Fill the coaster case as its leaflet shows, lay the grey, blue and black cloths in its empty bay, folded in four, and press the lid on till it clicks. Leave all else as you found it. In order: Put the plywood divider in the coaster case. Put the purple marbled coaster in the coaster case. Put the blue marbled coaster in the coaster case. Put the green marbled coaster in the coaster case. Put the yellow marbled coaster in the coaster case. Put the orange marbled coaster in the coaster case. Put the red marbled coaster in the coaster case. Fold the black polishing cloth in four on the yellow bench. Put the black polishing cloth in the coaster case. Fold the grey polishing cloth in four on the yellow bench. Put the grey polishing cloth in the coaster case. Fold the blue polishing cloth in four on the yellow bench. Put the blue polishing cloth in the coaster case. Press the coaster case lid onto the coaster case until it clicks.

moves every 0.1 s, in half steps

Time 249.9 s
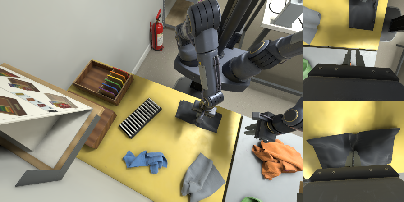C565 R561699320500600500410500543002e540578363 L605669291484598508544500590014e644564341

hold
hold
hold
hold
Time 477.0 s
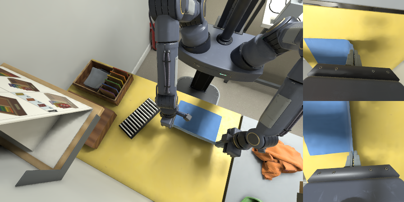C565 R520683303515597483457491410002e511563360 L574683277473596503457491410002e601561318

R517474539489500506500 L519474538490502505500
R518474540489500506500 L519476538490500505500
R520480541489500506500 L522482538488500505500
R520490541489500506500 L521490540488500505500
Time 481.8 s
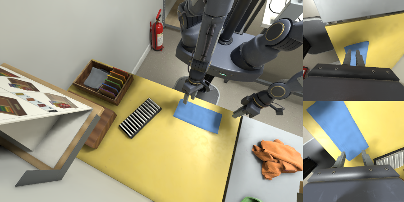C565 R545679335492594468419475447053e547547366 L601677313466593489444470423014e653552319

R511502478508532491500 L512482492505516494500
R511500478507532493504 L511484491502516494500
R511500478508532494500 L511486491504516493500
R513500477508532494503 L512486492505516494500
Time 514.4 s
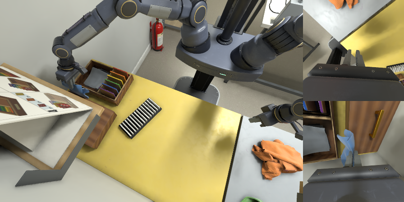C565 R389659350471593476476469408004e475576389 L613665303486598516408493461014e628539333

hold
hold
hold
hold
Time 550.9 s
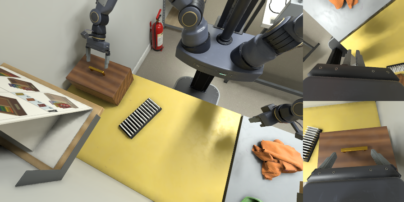C565 R419655384473579444410499543110e486555443 L613664303486598516408494461014e628540333

R540454506
R540456506
R540456506
R540456506
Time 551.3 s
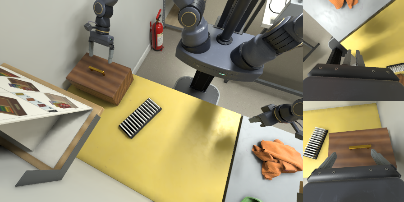C565 R427646385473579444410499543110e495546442 L613665303486598516408494461014e628540333

R540454506
R537458506
R533466505
R526474504
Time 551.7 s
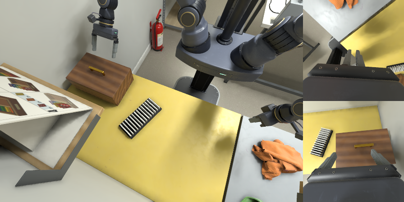C565 R434639386473579444410499543110e504539440 L613665303486598516408494461014e628540333

hold
R506494502
hold
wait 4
R499498501
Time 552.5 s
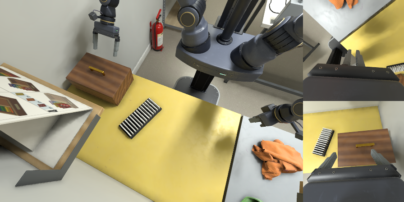C565 R436636386473579444410499543110e506538439 L613665303486598516408493461014e628540333

hold
R501498501
hold
hold
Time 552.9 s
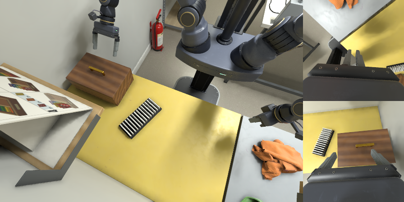C565 R436636386473579444410499543110e506538439 L613665303486598516408493461014e628540333

hold
hold
hold
hold
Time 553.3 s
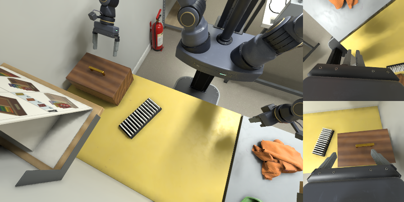C565 R436636386473579444410499543110e506538439 L613665303486598516408493461014e628540333

hold
hold
hold
hold
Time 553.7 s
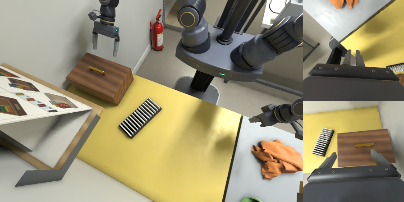C565 R436636386473579444410499543110e506538439 L613665303486598516408493461014e628540333

done
